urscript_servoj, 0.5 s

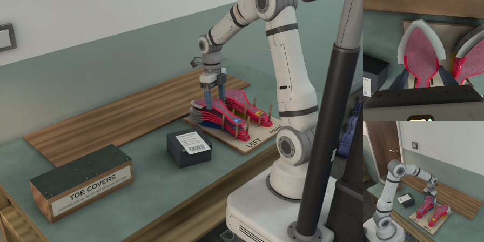R joints 12 20 112 -2 59 160, 483 -100 102, -19 1 -98, 16 -99 -4, 76. Torso joints 429. Base. Camera -419 921 833, 63 -59 -51, -68 -73 1
servoj([0.2150, 0.3576, 1.9469, -0.0374, 1.0215, 2.7898])
rq_move(78)
set_torso([0.429])
set_base([0.000, 0.000, 0.0000])

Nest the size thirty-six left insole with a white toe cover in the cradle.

servoj([0.2144, 0.3834, 1.9602, -0.0383, 0.9821, 2.7919])
rq_move(48)
